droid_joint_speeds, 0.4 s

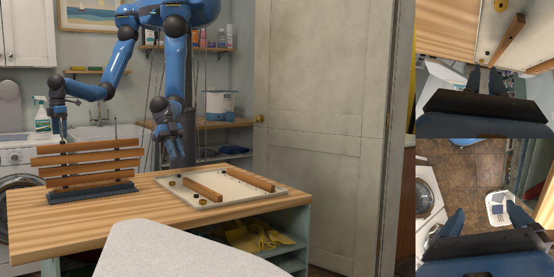R joints -22 28 77 0 -105 26, 561 -19 1002, 0 0 -100, 7 100 0, 94. L joints 42 4 97 -25 -68 40, 387 616 972, 12 65 -75, -98 18 0, 23. Torso joints 815. Base. Camera 1192 1666 1245, -66 -73 -16, -74 67 0

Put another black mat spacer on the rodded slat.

[0.00, 0.00, 0.00, 0.00, 0.00, 0.00, 0.00, 0.27, 0.47, -0.91, -0.05, 0.49, 0.10, 0.76, 0.000, 0.000, 0.000, 0.000]
